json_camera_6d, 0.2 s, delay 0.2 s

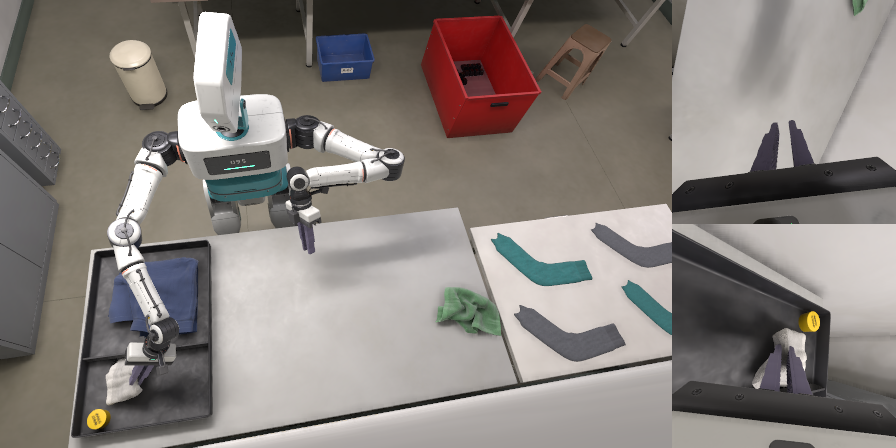R -617 481 1234, -54 71 46, -78 -21 -59, 10. L -92 81 1344, 9 84 54, 63 37 -69, 19. Base. Camera 1429, 7 -45 -89
{"right": {"position": [-0.617, 0.481, 1.234], "rotation": [0.325, 0.675, -0.662, -0.778, -0.207, -0.593], "gripper": 0.010}, "left": {"position": [-0.092, 0.081, 1.344], "rotation": [0.775, -0.399, 0.490, 0.625, 0.371, -0.687], "gripper": 0.019}, "base": [0.000, 0.000, 0.000]}

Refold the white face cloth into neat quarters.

{"right": {"position": [-0.636, 0.466, 1.200], "rotation": [0.309, 0.659, -0.686, -0.840, -0.149, -0.522], "gripper": 0.005}, "left": {"position": [-0.092, 0.081, 1.344], "rotation": [0.775, -0.398, 0.490, 0.625, 0.371, -0.687], "gripper": 0.019}, "base": [0.000, 0.000, 0.000]}
